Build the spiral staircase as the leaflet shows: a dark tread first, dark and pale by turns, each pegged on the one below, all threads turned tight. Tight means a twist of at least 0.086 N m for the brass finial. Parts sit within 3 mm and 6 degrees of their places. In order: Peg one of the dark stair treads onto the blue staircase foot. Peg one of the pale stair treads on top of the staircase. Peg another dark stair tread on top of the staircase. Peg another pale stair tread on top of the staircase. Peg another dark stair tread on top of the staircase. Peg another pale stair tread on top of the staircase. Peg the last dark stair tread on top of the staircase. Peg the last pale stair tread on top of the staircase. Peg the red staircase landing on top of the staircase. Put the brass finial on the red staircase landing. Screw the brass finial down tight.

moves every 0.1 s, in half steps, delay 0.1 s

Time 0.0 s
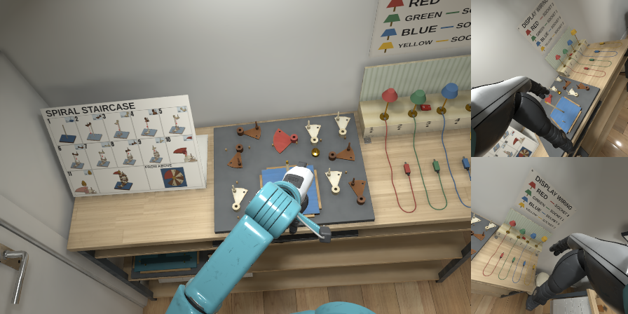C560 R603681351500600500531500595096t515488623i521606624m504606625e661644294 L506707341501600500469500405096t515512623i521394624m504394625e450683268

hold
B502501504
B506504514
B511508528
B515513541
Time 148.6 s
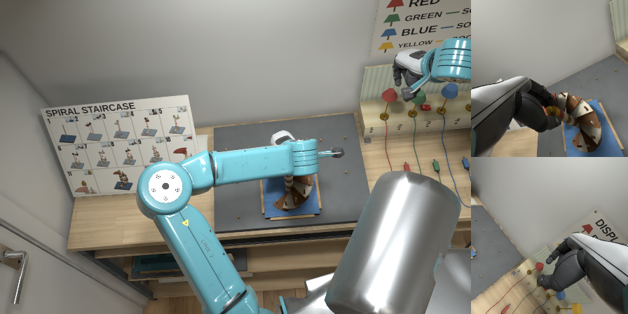C560 R567703404500600500476500597016t515525624i515569625m507544574e643664357 L500737382500600500560500420021t515472625i524436624m506435625e453667336

L502500500498428502500
L502500500500472500500
L500502498500494500500
Lt500501500m500499500
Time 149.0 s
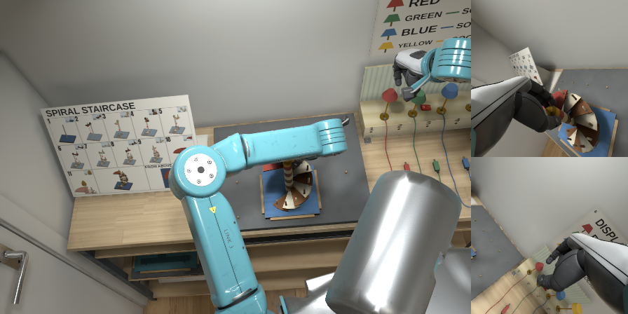C560 R567703404500600500476500597016t515525624i515569625m507544574e643664357 L500737382500600500588500453022t515472625i524435625m506435625e460668340

Lt500497500i500501500m500502500
L500500500500502500500t500494500i500504500m500505500
L500500500500506500500
L500498500500510500500t500499500i500504501m500501500
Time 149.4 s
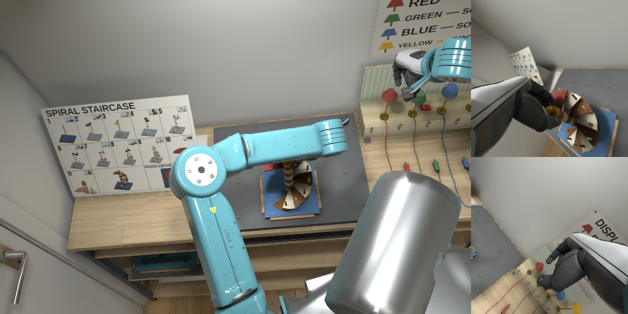C560 R567703404500600500476500597016t515525624i515569625m507544574e643664357 L500737382500600500588500452018t515470625i524437625m506437626e460668340

L500500500500520500500t500496499i499500500m500502499
L500500500500552498500t500492497i499501499m500504498e459492480
L500500500500588498500t501488496i499503498m500506497
L500500500500608500500t501487496i499504498e412502454
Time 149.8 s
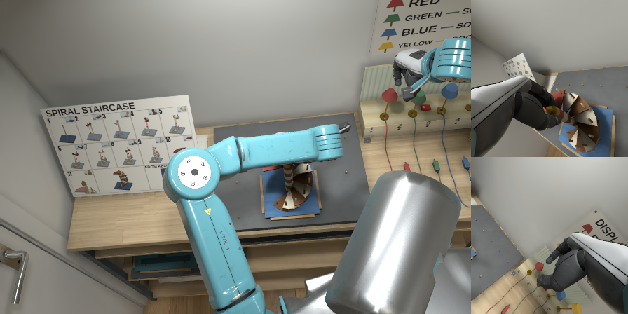C560 R567703404500600500476500597016t515525624i515569625m507544574e643664357 L500737382500600500571500429017t515469625i524437625m506437626e451668336

L500500498500612500500t500488497
L500498498500612500500t500489497i499504499e412522444
L500498498500610498500
L500500498500600498500e448516456
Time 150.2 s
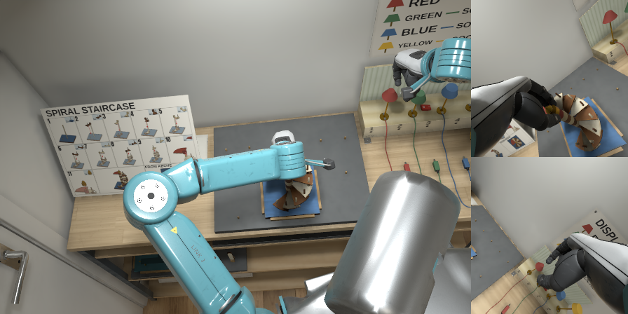C560 R567703404500600500476500597016t515525624i515569625m507544574e643664357 L500737382499600500496500400016t516468624i524437625m507437625e433672324

L500500500498588498500
L500500500498580500500
L500500500500578498500
L500500500502578498500e486564509
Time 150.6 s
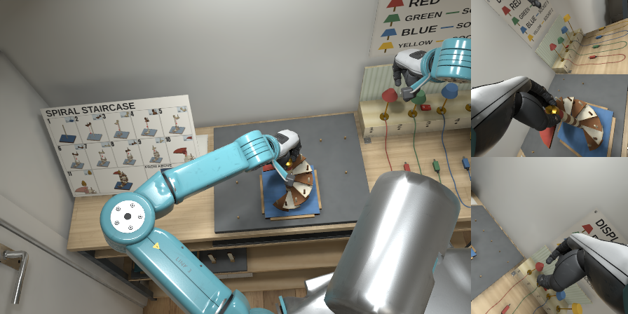C560 R567703404500600500476500597016t515525624i515569625m507544574e643664357 L500737382499600499436499423016t516468624i523437625m507437625e428676321

L500500500502580500500e495582520
L498502500500586500500
L500502500498594500500
L500500500500604500500
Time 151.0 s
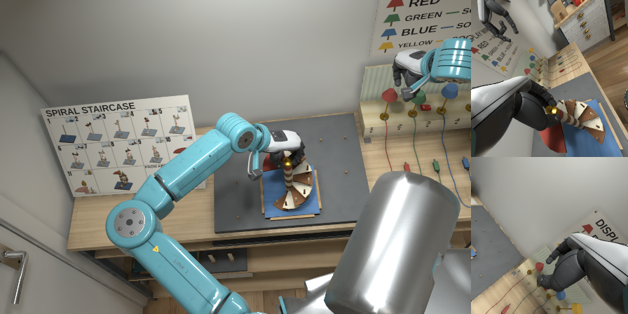C560 R567704404500600500476500597016t515525624i515569625m507544574e643664357 L500737382500600500406500465016t516468624i523437625m507437625e428689324

L500500500500610500500e573520563
L500502500500612500500
L502502500500606502500
L500500498500570502500t499490497
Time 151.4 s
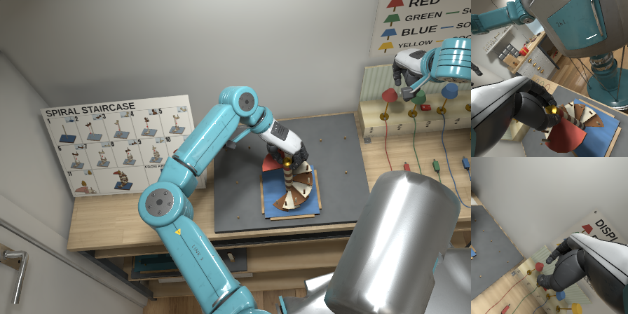C560 R567703404500600500476500597016t515525624i515569625m507544574e643664357 L500737382501600499414501551016t516468624i523437625m507437625e447695340

L500500498500528502500
hold
hold
L500502502t500491498i500503499m499505499
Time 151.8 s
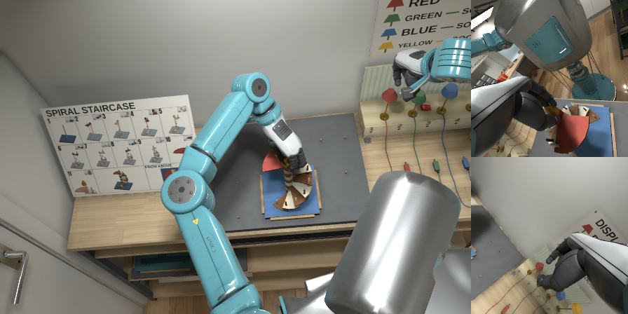C560 R567703404500600500476500597016t515525624i515569625m507544574e643664357 L500737382501600499427501568016t515468624i523438625m507437625e450695342

L502502502502490502500t500497500i500501500m500502500e492492496
L500502500502450502500t500501500i500499500m500499500
L500500500502408502500i500498500
L498500500500390500500t501501500i500497500m500497500e411490438
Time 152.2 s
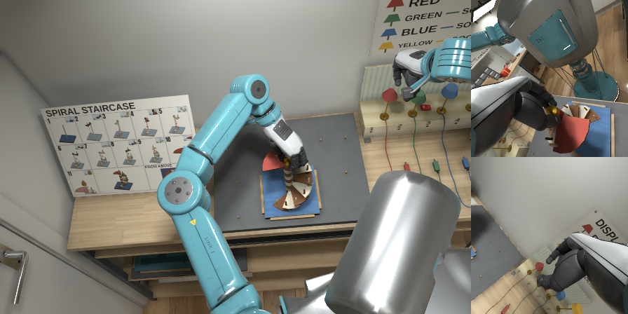C560 R567704404500600500476500597016t515525624i515569625m507544574e643664357 L500737382499600500412499548018t514470625i524437625m506436625e441694337

L500500500500388498500t501501500m500498500
L500500498502394498500e435468439
L502498498502400498500e456448448
L500498500502408498500t500501500i500501500
